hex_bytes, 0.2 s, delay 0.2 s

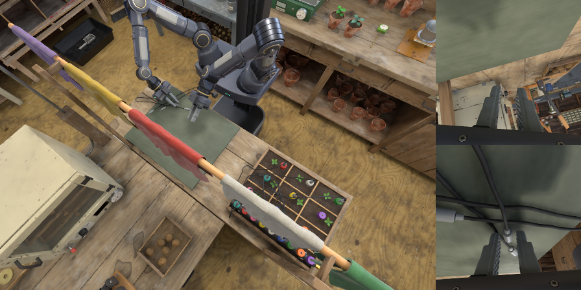R -299 985 669, 56 77 -31, 48 0 87, 20. L -173 865 498, -46 56 -68, 65 -31 -70, 19. Base. Camera 1018, -5 92 38, 100 5 0

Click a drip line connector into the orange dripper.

8048027FC800800800FFF800800800800800800D2F800800800
